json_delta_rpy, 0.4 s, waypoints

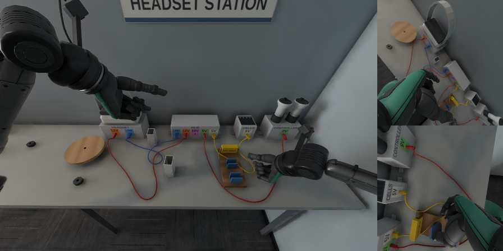R 448 -233 72, 60 61 -52, -3 -63 -77, 11, tips 18 28 107, 18 66 108, 6 43 75, -10 40 66, -22 39 60. L 452 93 327, 34 -82 -47, -38 -57 72, 57, tips 15 2 124, 15 -96 125, 6 -44 74, -10 -40 66, -22 -40 59. Base. Head 0 35. Camera 135 0 521, 75 0 -66, 0 -100 0

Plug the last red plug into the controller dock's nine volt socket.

{"right": {"position": {"x": 0.0, "y": 0.1, "z": 0.0}, "thumb": {"thumb_x": 0.0, "thumb_y": -0.1, "thumb_z": 0.0}, "index": {"index_x": 0.0, "index_y": -0.1, "index_z": 0.0}, "middle": {"middle_x": 0.0, "middle_y": 0.0, "middle_z": 0.1}, "ring": {"ring_x": 0.0, "ring_y": 0.0, "ring_z": -0.4}, "little": {"little_x": 0.2, "little_y": -0.1, "little_z": 0.0}}, "left": {"position": {"x": -16.7, "y": 26.4, "z": 37.4}, "rotation": {"roll": 0.1, "pitch": -2.0, "yaw": -4.4}, "thumb": {"thumb_x": 0.1, "thumb_y": 0.1, "thumb_z": 0.0}, "index": {"index_x": 0.1, "index_y": 0.3, "index_z": -0.3}, "middle": {"middle_x": 0.1, "middle_y": -0.2, "middle_z": -0.2}, "ring": {"ring_x": 0.0, "ring_y": 0.0, "ring_z": 0.1}, "little": {"little_x": 0.6, "little_y": -0.1, "little_z": -0.6}}, "base": {"forward": 0.1, "left": 0.0, "turn_left": 0.0}}
